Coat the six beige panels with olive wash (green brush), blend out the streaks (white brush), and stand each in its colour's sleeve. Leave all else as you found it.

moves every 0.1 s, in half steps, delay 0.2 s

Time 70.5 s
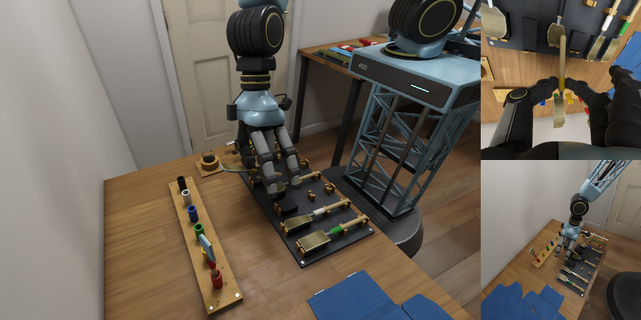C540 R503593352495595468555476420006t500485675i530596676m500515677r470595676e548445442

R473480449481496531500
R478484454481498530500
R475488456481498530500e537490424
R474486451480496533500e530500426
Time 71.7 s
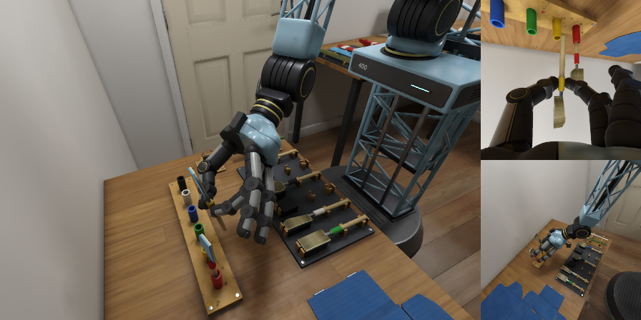C540 R483584319445550433574492433006t500485675i530595676m500515677r470595676e558447405

R492516499494500511500
R497508501496500505500
R500502500
hold
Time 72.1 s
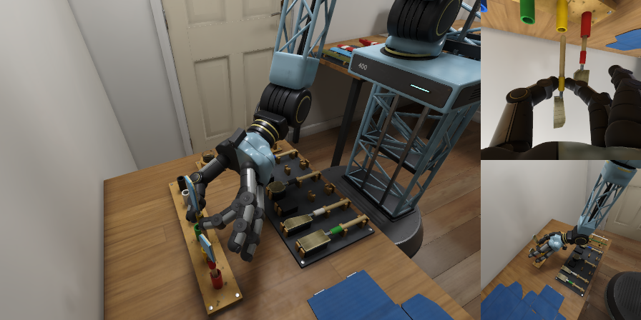C540 R479587316440537429575498434006t500485675i530595676m500515677r470595676e552456399

hold
R500506500501500503500
R497514501
R497524501
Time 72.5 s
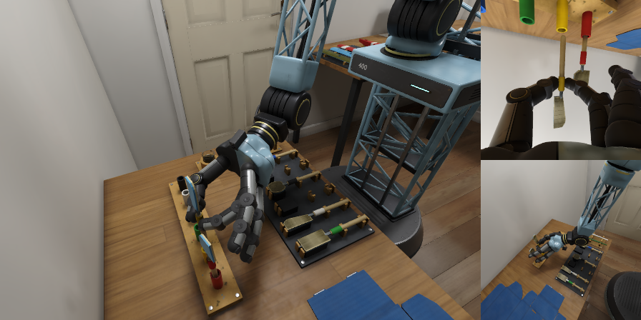C540 R479587316439536429575497434006t500485675i530595676m500515677r470595676e552456399

R497528501
R500538500
R500546500t500516493m500474487
R500540500t500505498m500491497
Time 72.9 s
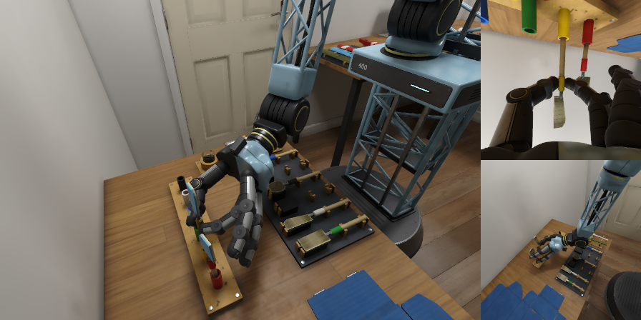C540 R478591316439536429575499434006t500485675i530595676m500515677r470595676e550460397

R502528501t500499500m500500501
R502514501m500501500
hold
Rt500499500m500500499
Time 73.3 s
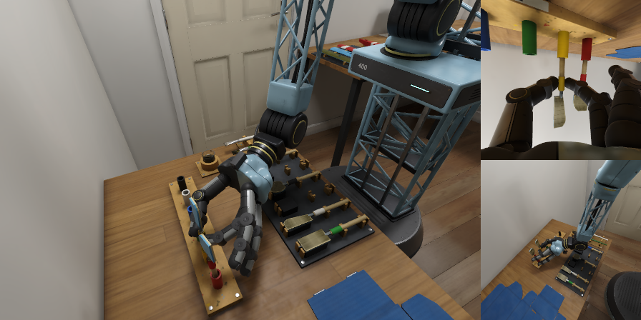C540 R478599316439536429575499434009t500484675i530595676m500516678r470595676e546466394

Rt500497500i500502499m500502499r500502499
Rt500495499m500504499
Rt500495500
Ri500512494m500502500r500512494
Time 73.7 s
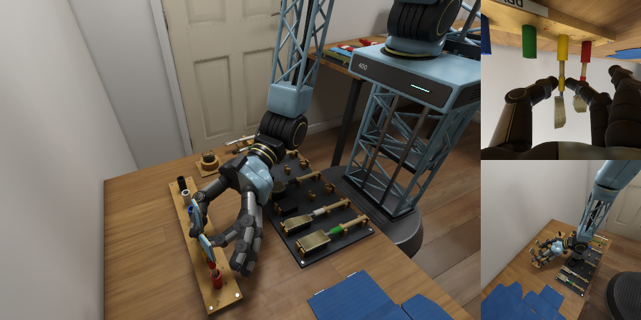C540 R478600316439536429575499434012t500483675i530595676m500518677r470595676e546467394

Rt500497501i500520489m500501501r500516491
Ri500519488r500521487
Ri500514490r500517488
R501500503i500508493r500512491
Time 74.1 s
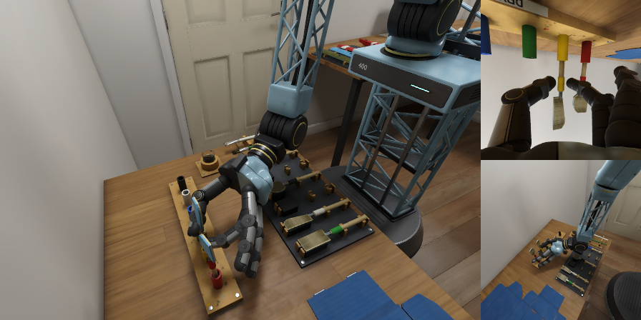C540 R478600316439536429575499434020t500478675i530607670m500521677r470605671e546467394

R509498511i500509492r500507495
R519498524503500499500r500504497
R530496536508502490500i500505496e512466525
R538494545512502479500i500505496e523448537
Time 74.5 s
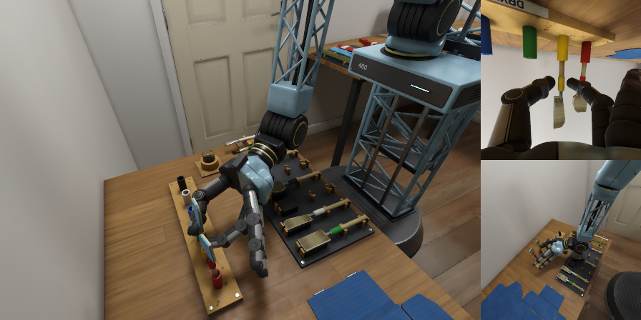C540 R479600317439536429575499434021t500477676i530620662m500521678r470623658e546466394

R540490545516504472500e534436543
R541492539520504467500e538436543
R547494524520504465500
R550498515520504465500
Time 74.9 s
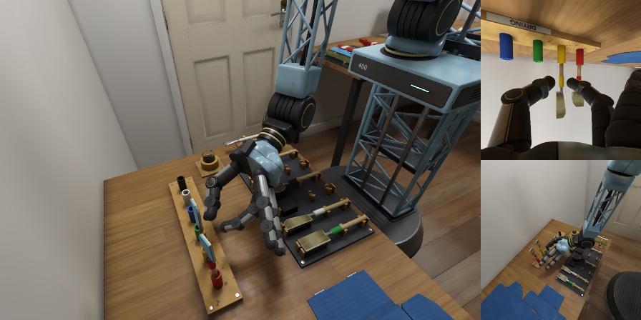C540 R486599326443548433574494433021t500477676i530624658m500521678r470625657e550457400

R554500504520504465500
R554502495520504465500
R556502492520504465500
R556504492520504465500
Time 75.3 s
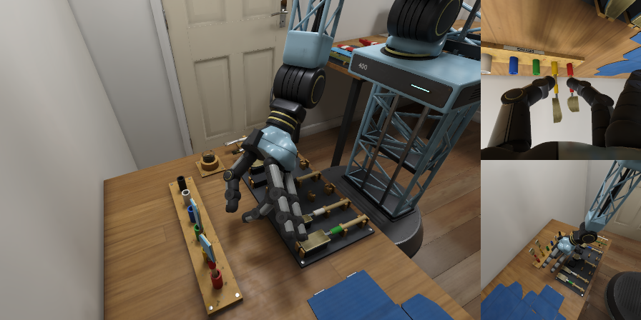C540 R497599329456569443569486429021t500477676i530623658m500521678r470625657e558446406

R558504492520504465500
R556504490520502465500
R556504490520502465500
R554506489520504465500
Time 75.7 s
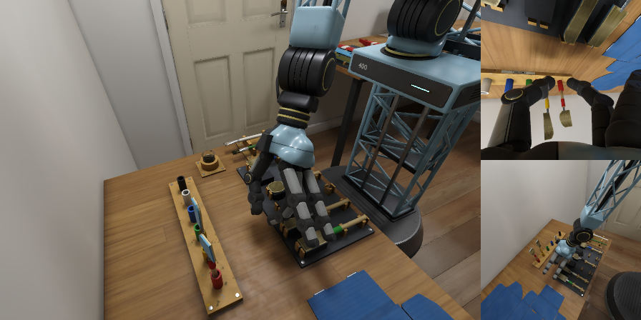C540 R510600328473585455562480424021t500477676i530623658m500521678r470625657e561443409

R554506489520504465500
R556508490520504465500
R556508492520504465500e477526488
R554510491519504464500e474530483
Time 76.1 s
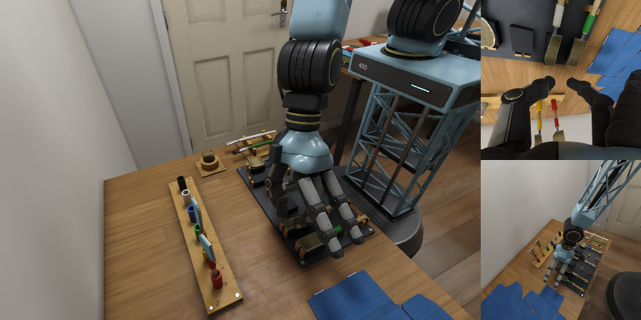C540 R522602326495595469555477420021t500477676i530623658m500521678r470625657e558445411

R553514493519504464500e469538479
R550520496519504464500e463544477
R548526502520504467500e462548476
R543528504517504470500
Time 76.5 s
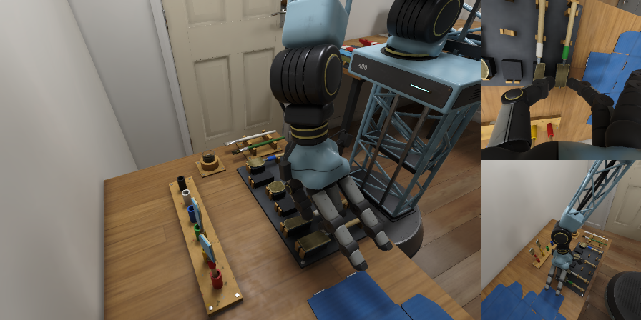C540 R534604325518597482546476415021t500477676i530623658m500521678r470625657e553450408

R530522504512502477500
R520514503510502484500
R511506499505500491500
R504504499
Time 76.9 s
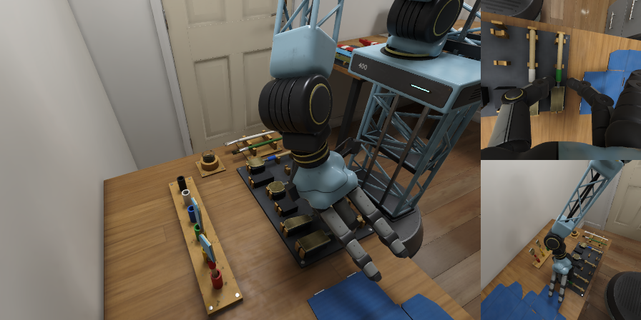C540 R543609326538592493539477411021t500477676i530623658m500521678r470625657e546460403

hold
hold
R501510503
R503522503t500501500m500499500
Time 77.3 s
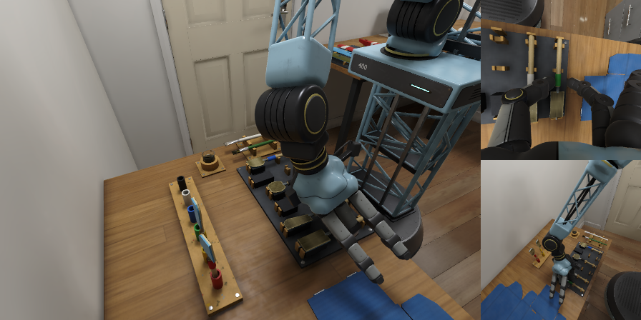C540 R545610326541591495538477410021t500477676i530623658m500521678r470625657e544462402

R501528503t500505500m500496500
R501524503
R499514502t500505500m500496500
R499506502t500505500m500496500
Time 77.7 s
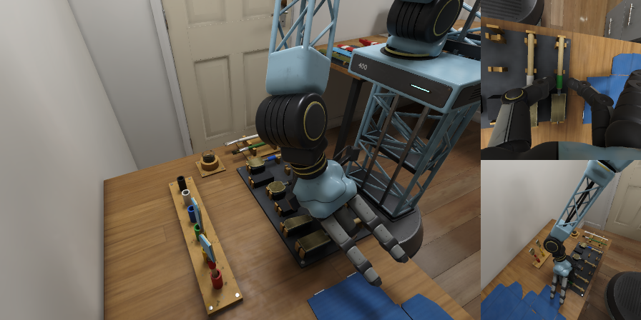C540 R545613326541591495538477410019t500478676i530623658m500520678r470625657e543464402

R500500500t500505500m500496500
Rt500501500m500499500
Rt500507497i500499500m500487495r500498502
Rt500516492i500496503m500474487r500494505
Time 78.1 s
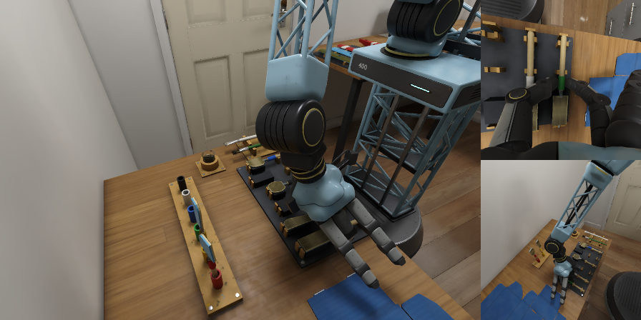C540 R545615327541591495538477410010t500484676i530623658m500517678r470625657e542465401

Rt500522489i500493506m500466481r500491508
Ri500494505r500492507
R500498500i500495504m500467482r500492506
R500484500t500521490i500495503r500492506
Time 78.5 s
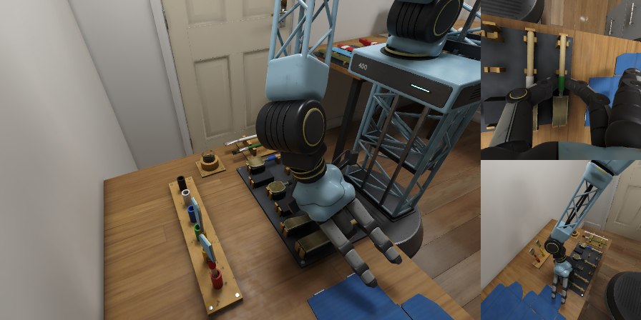C540 R545615327541591495538477410006t500485675i530615665m500514677r470618663e542465401

R496466501499500502500i500496503
R475452498494500511500i500497502r500498501
R454448497487498521500i500495503
R438452496482496528500i500498501
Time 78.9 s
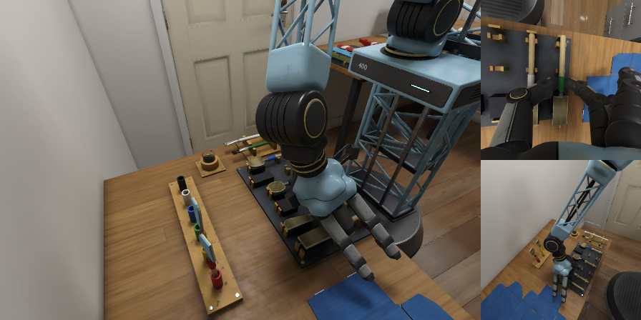C540 R544611326540591494538477411006t500485675i530610669m500514677r470609670e544463402

R432456496481496531500i500498501r500497502
R431462498482496534500i500497502r500495503
R432464500481496536500
R434466503480496535500
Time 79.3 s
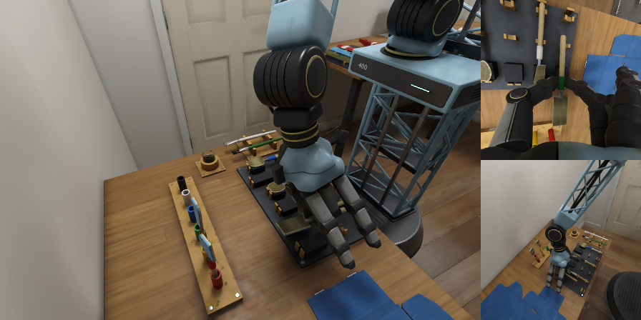C540 R531601325521596483546475414006t500485675i530606671m500514677r470607671e550453409

R435470505480496535500
R435472510480496533500i500501499r500498501
R438474508480496533500
R440476509480496535500
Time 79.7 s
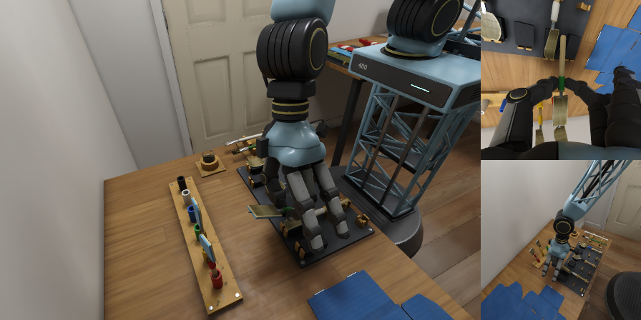C540 R516594326497595470554476420006t500485675i530603673m500514677r470603673e556445414

R442478510480496535500i500498501r500498501
R441480512480496535500
R441482512480496535500i500496502
R443484512480496535500
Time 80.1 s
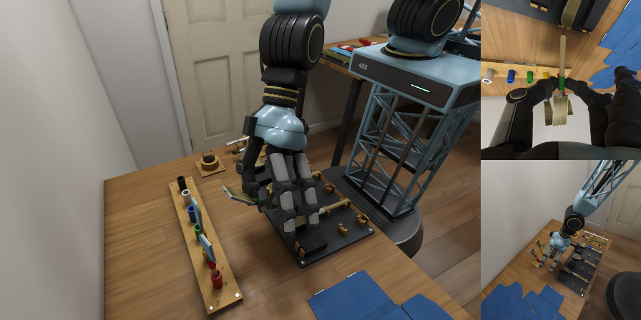C540 R503589327476586456562479425006t500485675i530603673m500514677r470601674e559440419

R445486513480496533500
R442490514480498533500i500497501r500499500e484514497
R445492513480498535500
R447496507480496535500i500497501r500498500
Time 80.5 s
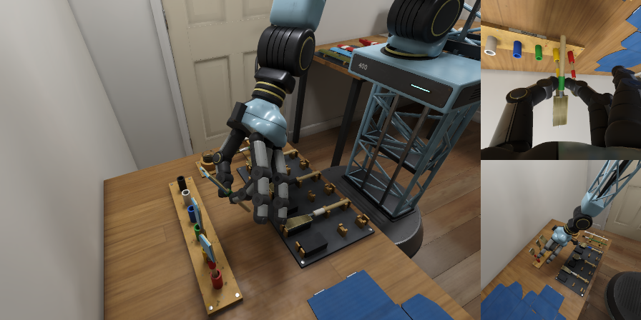C540 R490585330458571444569485429006t500485675i530600674m500514677r470600674e560440419

R449502502480496535500i500497501r500497501
R451508494480496533500r500496502
R459512490481498530500
R475516492487498521500
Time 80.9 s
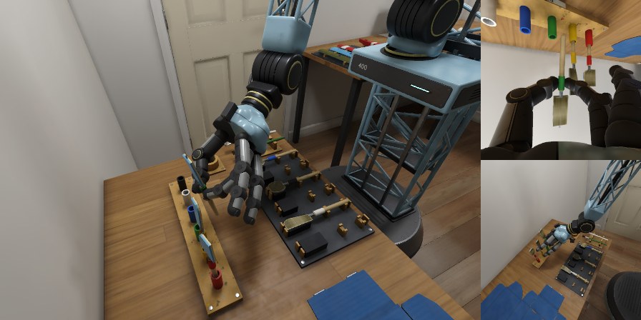C540 R478584331444550434574493433006t500485675i530596676m500514677r470597675e553446417

R489520496491498514500
hold
R498506499499500504500
R500500500
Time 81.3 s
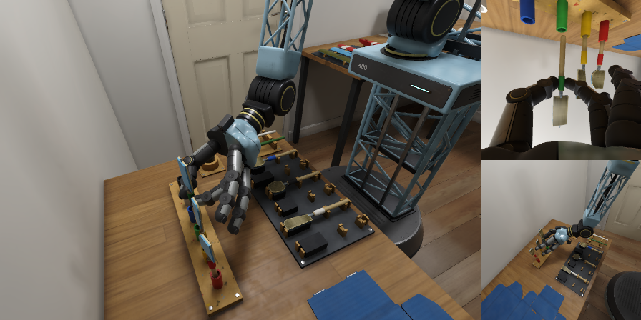C540 R473587329440536429576497434006t500485675i530595676m500514677r470595677e545455413

hold
hold
R500506500
R499514502501500503500
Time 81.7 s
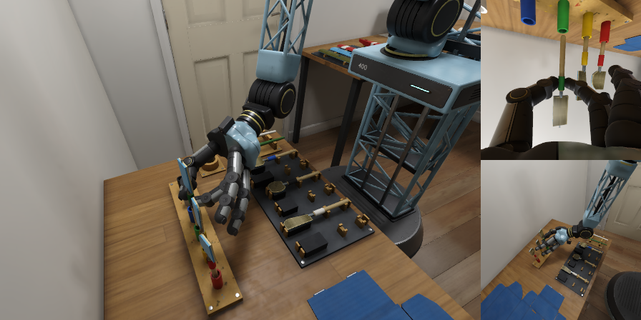C540 R473587329439536429575498434006t500485675i530595676m500514677r470595677e544457413

R497522501
R500528500
R500538500
R499544502t500516493m500474488
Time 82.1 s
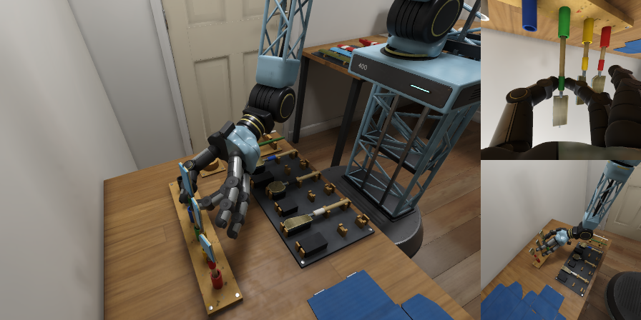C540 R473590329439535429576499434006t500485675i530595676m500514677r470595677e543459412

R499538502t500506498m500491497e477530494
R499528502t500499500m500500501e482522498
R500514500m500500499
Rm500500499
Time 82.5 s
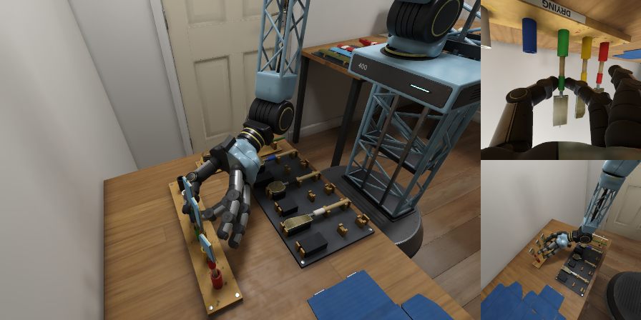C540 R473599329439535429576499434008t500485675i530595676m500515678r470595677e538465409

Rt500499500m500500499
Rt500497500m500502500
Rt500495500m500504500
Rt500496499
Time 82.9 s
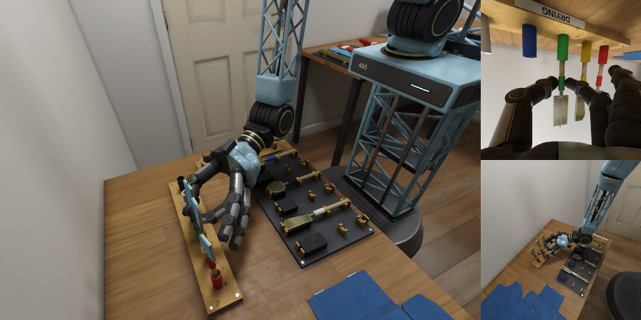C540 R473600329439535429575499434011t500483675i530595676m500517678r470595677e537467409

Rt500496500i500512494m500502500r500512493
Ri500517491r500517491
Ri500517490r500520488
Ri500516489r500516489
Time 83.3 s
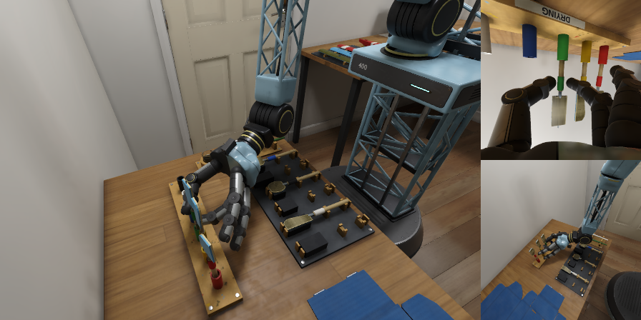C540 R473600329439535429575499434019t500478675i530601673m500521678r470600674e537467409

R501500503i500513490m500501500r500513490
R510498514501500498500i500510492r500509493
R521498526501500496500i500506495m500500501r500505495
R531496538506502487500r500502498
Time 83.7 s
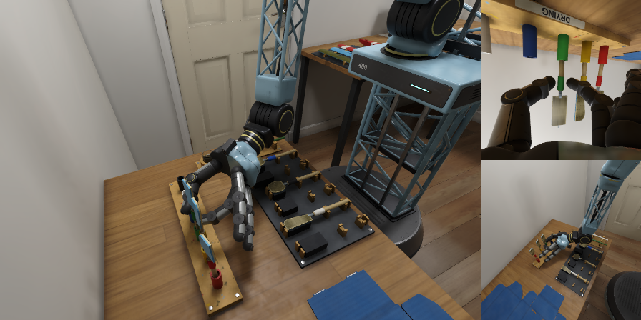C540 R473600330439535429575499434020t500477675i530620661m500521678r470621660e537467409

R540494545512502479500
R543490548516502472500r500505496
R540492550518504466500
R536496548520504465500r500502498
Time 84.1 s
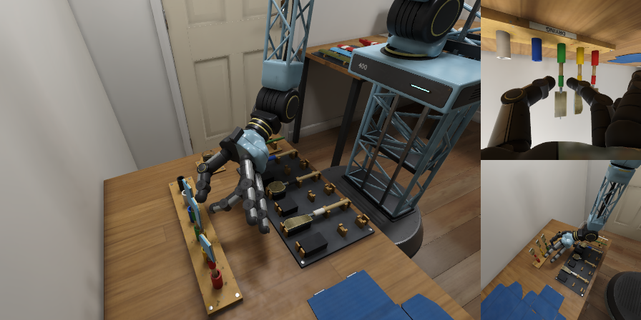C540 R480599338442546432574495433020t500477675i530625657m500521679r470622660e541460413

R536498548520502465500e531452559
R534500550519502464500
R532502549519502464500
R529504544518502466500
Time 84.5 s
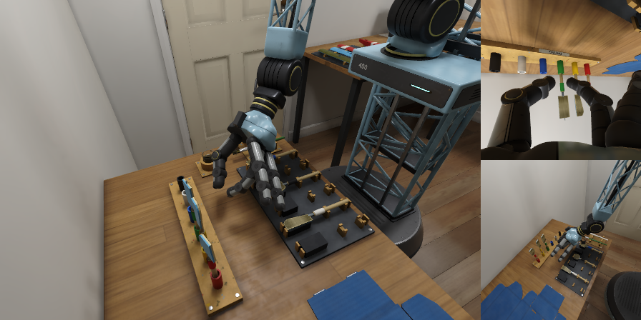C540 R489599348455567441570486430020t500477675i530625657m500521679r470625657e549448422

R526502541517502470500
R523504539516502472500
R523504537515502474500
R521504537513502473500
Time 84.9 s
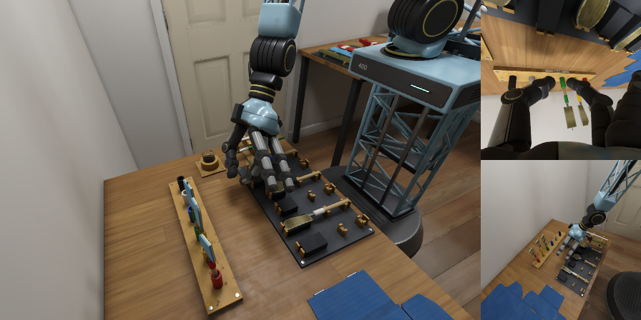C540 R495600358470582451565479427020t500477675i530625657m500521679r470625657e550444436

R524504540514502471500e472524583
R527504545517502468500e476524570
R533506547519502464500e476526559
R532506549519504464500
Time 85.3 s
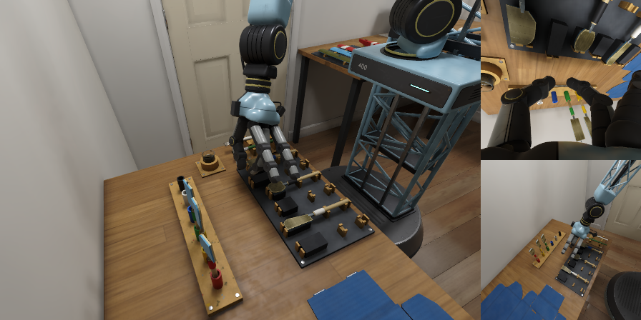C540 R501601367486591461559475423020t500477675i530625657m500521679r470625657e546446452

R529506550519504464500
R532508549519502464500
R531514546519502464500
R529520546519504462500
